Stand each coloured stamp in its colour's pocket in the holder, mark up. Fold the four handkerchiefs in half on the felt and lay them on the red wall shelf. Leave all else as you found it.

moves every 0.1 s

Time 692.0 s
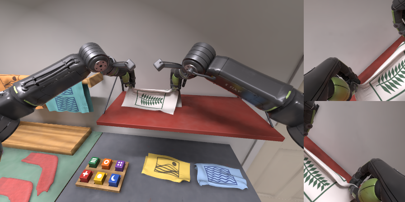C528 R525550373498594533494467594000t516544622i519558625m504558624r487554621l472555609e588541293 L475551380511594532468533411000t512451621i521445626m503446625r487451622l472450609e404544303 E508528

R502508512 L503507512
R502508511 L503508512
R503508511500500500500 L502508512
R503508512 L503507511500500501500
R502508511 L503508511
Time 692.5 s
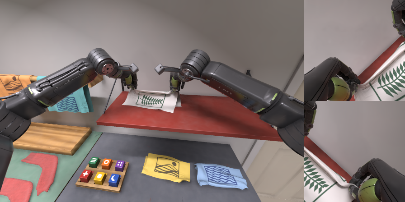C528 R526555381498595532493468594000t516544622i519558625m504558624r487554621l472555609e585543295 L476556387510595530467532411000t512451621i521445626m503446625r487451622l472450609e408546306 E508528

R502508510500500500500 L503508511
R503508510499500500500 L503508510500500500500
R503507510 L503507509
R502505508 L502506508
R501503504 L501503505500500500500
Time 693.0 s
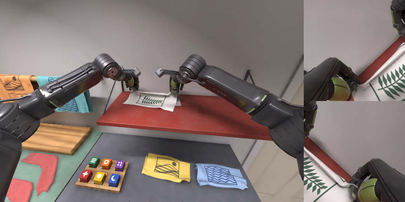C528 R527560386498595531493469595000t516544622i519558625m504558624r487554621l472555609e582545296 L477561393510595530468532411000t512451621i521445626m503446625r487451622l472450609e411548308 E508528

R501502502 L501501502
Le503496501
hold
L500498498500500500500
hold
R501499499 L501499499
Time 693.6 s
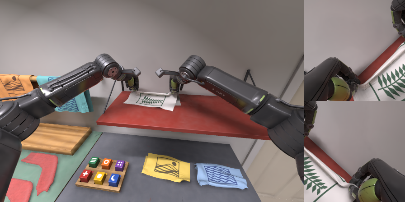C528 R527560387498595531493469595000t516544622i519558625m504558624r487554621l472555609e582546297 L477561394510595530467531411000t512451621i521445626m503446625r487451622l472450609e412547308 E508528

R501500500 L501500500
R501501500499500500500 L501500501
R501502500 L501501502
R501502501 L502502502499500500500
R501503501 L501503502
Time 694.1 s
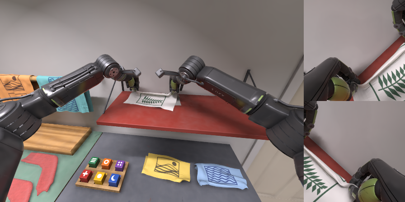C528 R527561388498595530493470595000t516544622i519558625m504558624r487554621l472555609e581546297 L477562395511595529467531411000t512451621i521445626m503446625r487451622l472450609e413547309 E508528

R501502501 L501503503
R501502501 L501503503
R501502501499500500500 L501502503
R501502501 L501502503499500501500
R501502501 L502502502
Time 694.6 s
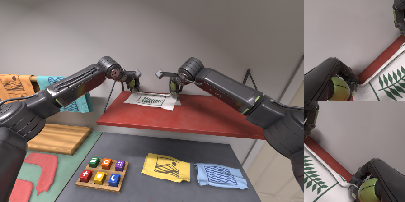C528 R527563389498596529493471595000t516544622i519558625m504558624r487554621l472555609e580547297 L477564398510596528467529410000t512451621i521445626m503446625r487451622l472450609e415548310 E508528

R501502501 L502502502
R502502502 L501502503
R501502502499500500500 L501501503
R501502501 L501501503499500500500
R501502501 L502502503
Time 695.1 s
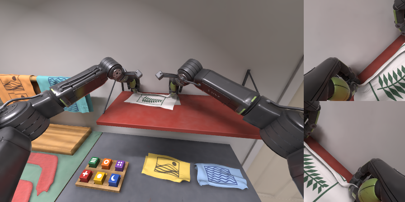C528 R527565391498596528493472596000t516544622i519558625m504558624r487554621l472555609e579547298 L477566400510596527467528410000t512451621i521445626m503446625r487451622l472450609e417549311 E508528

R501502501 L502502503
R501502501499500500500 L501502504
R501501501 L501501503
R501501501 L501501502499500500500
R501500500 L501500501
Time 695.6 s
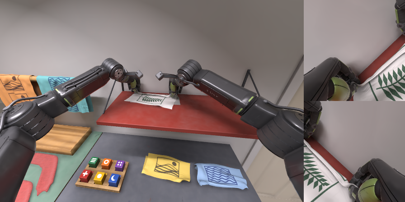C528 R527566392498596527493473596000t516544622i519558625m504558624r487554621l472555609e577548298 L478567403510596526467528410000t512451621i521445626m503446625r487451622l472450609e419549312 E508528

hold
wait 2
Rt502518491i501486495m500495498r500501501l500501500 Lt506484492i499516493m501506497r500498500l500498500
Rt501504498i501496498m500501500r500507501l500507500 Lt505499499i500504497m501498499r500492501l499491501
Rt499487502i501507500m500509501r500511500l499512500 Lt503518503i500490500m501489500r500482501l499483501
Rt499480502i500512500m500511501r500515500l500510500 Lt503524504i499486500m500488500l500483500
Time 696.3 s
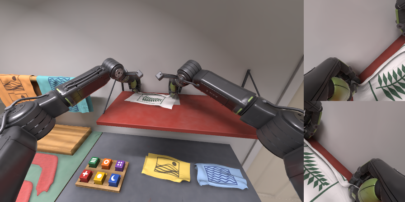C528 R527566393498596527493473596001t516543622i521558624m504560624r487560622l472562609e577548298 L478567403510596525467527410000t513454621i522442625m504442625r487443622l471441610e419549312 E508528

Rt499479503i500513501m500510501r500510500l500510500 Lt503526504i498486500m500487501r500491499l501489499
Rt499489502i500507501m500504501l501506500 Lt501513501i499493499m500493500r500494499l501493499
Ri500501500m500501500 Lt500504500i500498500m500497500
Ri500499500 Li500501500l501498500
Rt500498500
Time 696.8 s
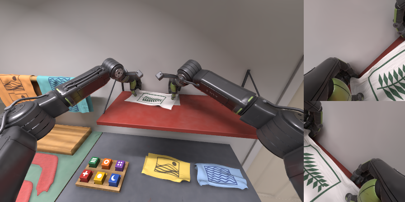C528 R527566393498596527493473596029t515526625i521569625m504569625r487569622l473571609e577548299 L478567403510596526467527410031t515476624i521430625m504431625r487431621l472428609e419549312 E508528

hold
Rt500497500
Lm500498501
hold
L501498499t500499500
R501498499 L501497499
R501495499 L501494498
R500491498 L501490498m500498500
R500488497500499500500t501500500 L501488497500499501500
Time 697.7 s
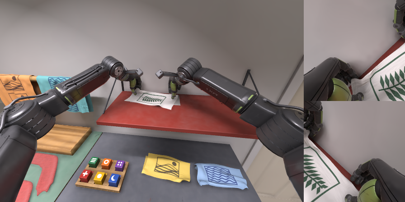C528 R527564393498596527493473596031t515523624i521569625m504569625r487569622l473571609e577547298 L478565403510596525467527409030t515475624i521431625m504431626r487430621l473428609e420548312 E508528

R500486495499499500500t500501500 L501486495499499501500
R500486493498500500500 L501486493498500501500
R500487492497500500500 L501487490498500501500m500501500
R499489492497500500500t500501500 L500489490497500501500
R499491491497500500500 L500490490497500501500
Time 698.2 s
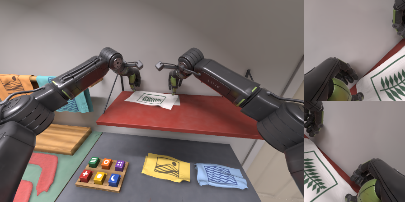C528 R527558390498597523493477597030t515524624i521569625m504569625r487569622l473571609e575543298 L478559400508597522468524408030t515475624i521431625m504430626r487430621l473428609e420544312 E508528

R500493492498500500500 L500493492498500501500
R501495495499500500500 L500495494498500501500
R501497497499500500500
hold
R501499498 L501499498
hold
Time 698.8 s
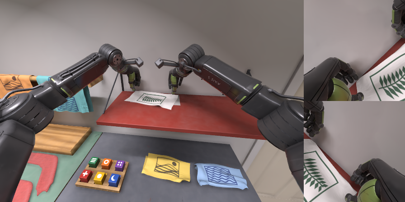C528 R527557388498598520492480598030t515524624i521569625m504569625r487569622l473571609e575541298 L477557397507598519467520408030t515475624i521431625m504430626r487430621l473428609e421543311 E508528

hold
hold
R500500497499501500500 L500500498499501501500
R498502495498501500500 L499502497
R496505493496502500500 L497504495497502501500
R494507491495503499500 L495506494495503502500
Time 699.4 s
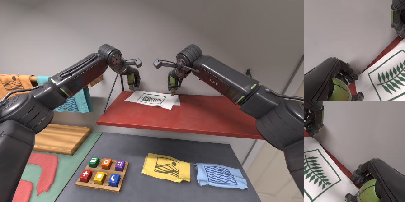C528 R526558387499599517494483598030t515524624i521569625m504569625r487570622l473571609e574541298 L477559396506598516465518408030t515475624i521431625m504430626r487430621l473428609e420543311 E508528

R492509489494503499500 L494508494494503503500
R492510489493503500500 L495510493493503503500
R495511490494503500500 L496511493494503503500
R497510492496502500500 L497510495496502502500
R499509495497501500500 L499508497498501501500
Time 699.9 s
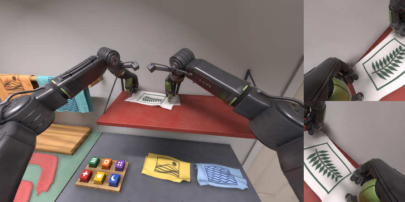C528 R522565382500600506500494600030t515524624i521569625m504569625r487570622l473571609e571542299 L473565394502600505460506409030t515475624i521431625m504430626r487430621l473428609e421545312 E508528

R500507497 L500507497
R500504498 L501504498
R501502498 L501502498
L501500498
hold
hold
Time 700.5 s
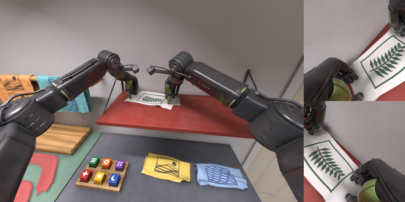C528 R522567381500600505500495600030t515524624i521569625m504569625r487570622l473571609e571543299 L473567393502600505459505409030t515475624i521431625m504430626r487430621l473428609e420546312 E508528

hold
R501500499 L501499499
L501500499
R501501498
L501500498
R501500498 L501500498
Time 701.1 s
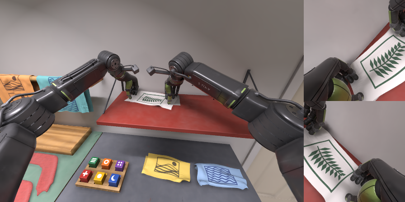C528 R522567381500600505500495600029t515525624i521569625m504569625r487570622l473571609e571543299 L473568393502600505459505409030t515475624i521431625m504430626r487430621l473428609e420546312 E508528

L501500498
hold
Rt500499500
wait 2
R502500500500499500500 L502499498
R504500502500498500500 L503500498500498500500
R506501503500497500500 L504500498500497500500
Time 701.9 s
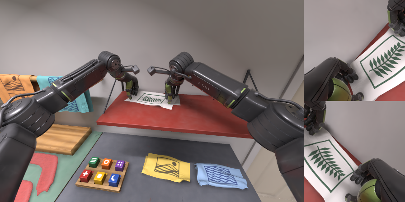C528 R522567382500600505498495600030t515524624i521569625m504569625r487570622l473571609e571543299 L474568393502600505461505408030t515475624i521431625m504430626r487430621l473428609e420546312 E508528

R506500504501497500500 L505500498500497500500
R507500504501497500500 L505500498500497500500
R507501504500497500500 L505501498500497501500
R506500504500497500500t499500500 L505501498500497501500
R505500504501497500500 L505500498500497500500t500501500
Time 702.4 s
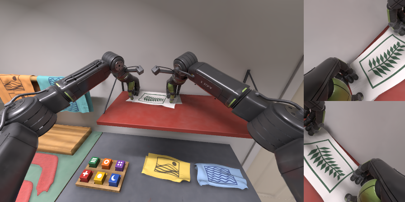C528 R525567385500600505492495600030t516524624i521569625m504569625r487570622l473571609e571544300 L476569393501600505466505406030t514475624i521431625m504430626r487430621l473428609e422546313 E508528

R505500503501498500500
R504500501500499500500 L502500499500499500500t501501500
hold
Rt498500500
Lt502501501
R501500497 L501500498
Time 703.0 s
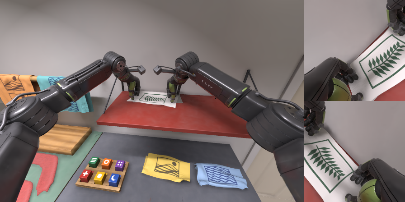C528 R525567386500600505490495599030t515524624i521569625m504569625r487570622l473571609e570544300 L476569393501600505468505405030t514476624i521431625m504430626r487430621l473428609e422546313 E508528

R501500494501502500500 L500500497501501500500
R501500492 L499500496501502500500
R499500490500502500500 L499501496500503500500
R498500490500503500500t500498501 L500500496
R499500490500503500500 L499500496500502500500
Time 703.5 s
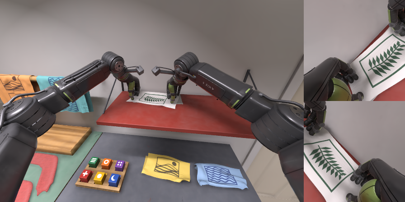C528 R525567383500600505493495600028t514526624i521569625m504569625r487570622l473571609e573544299 L476569392501600505465505406029t515474625i521431625m504430626r487430621l473428609e420546312 E508528

R499501491500502500500t501497501 L499500496500503500500t501503500
R499501491500502500500 L499501497500503500500
R499501492500502500500t502496500 L499501497t500503500
hold
Rt502495501
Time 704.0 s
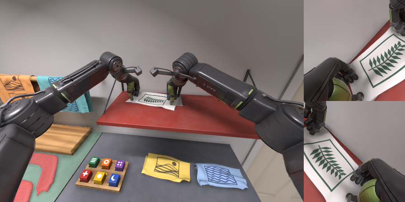C528 R524567380500600505497495600029t514526624i521569625m504569625r487570622l473571609e575544299 L475569391502600505462505408030t516475624i521431625m504430626r487430621l473428609e419547312 E508528

Lt499503501
hold
R500500498 L500500499
R500499498 L500498499t499503500
R500496498 L500495499
R500492498 L499492498t499502500
R499490495502500500500t500500499 L498488498t499499500
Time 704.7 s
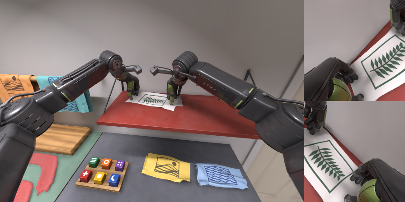C528 R524566379500600505497495600032t516522625i521569625m504569625r487570622l473571609e574543298 L475567391501600505462505408033t515478625i521431625m504430626r487430621l473428609e420546311 E508528

R498491491504501500500t499502499 L495484497502499499500t500498500
R498493487505501501500 L492482496503499499500
R496496484506501501500 L489483496503498499500
R495499483507501500500t500501500 L488485496503498498500t500499500
R495500484507501500500 L488486497504498498500
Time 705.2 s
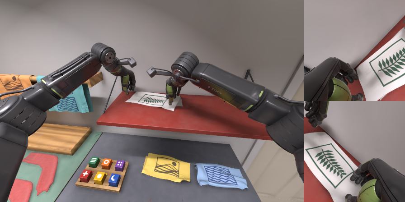C528 R521564374500599515499485599031t515524624i521569625m504569625r487570622l473571609e580542297 L470559390504599509464510407031t515476625i521431625m504430626r487430621l473428609e416544310 E508528

R497500487505501500500 L490488497
R498500491503501500500 L494492497502499499500
R500499495 L498495498
hold
R501499498
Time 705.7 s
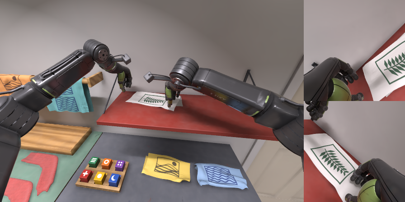C528 R520564370500598520500480598030t515524624i521569625m504569625r487570622l473571609e583543296 L467556390505599513466514407030t515476625i521431625m504430626r487430621l473428609e413544308 E508528

hold
hold
R501500499
R502502499
R503504499501499500500
R504505500
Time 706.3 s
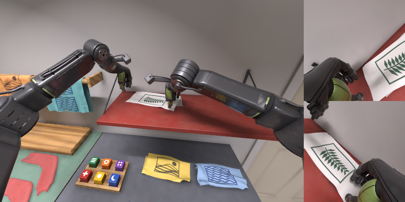C528 R521565370500598521499479598030t515524624i521569625m504569625r487570622l473571609e584544296 L467556390505599513466514407030t515476625i521431625m504430626r487430621l473428609e413544308 E508528

R504504500
R503502499
hold
hold
R501500499
hold
R501500499
hold
R501501499
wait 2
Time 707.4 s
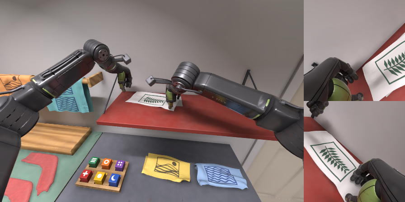C528 R521567371500598521499479598029t515525624i521569625m504569625r487570622l473571609e584545296 L467556390505599513466514407030t515476625i521431625m504430626r487430621l473428609e413544308 E508528

hold
R502500500
R504500501500499501500
R506500502500498501500t499499501
R508500502500498500500
R507500502501497500500
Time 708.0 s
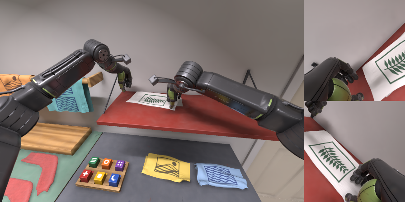C528 R523567372499598521497479598029t515525625i521569625m504569625r487570622l473571609e586545295 L467556390505599513466514407030t515476625i521431625m504430626r487430621l473428609e413544308 E508528

R506500502501497500500
R507501501500498500500
R507501502500498500500
R507500502500497500500
R507500502
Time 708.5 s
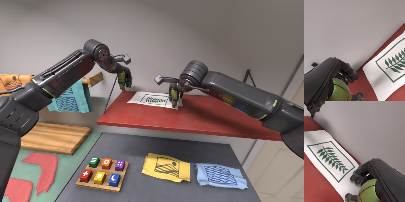C528 R526566374498598521493479597029t515525625i521569625m504569625r487570622l473571609e588546294 L467556390505599513466514407030t515476625i521431625m504430626r487430621l473428609e413544308 E508528

R505500501500498500500t499498499
hold
hold
R501500499
hold
R502500499
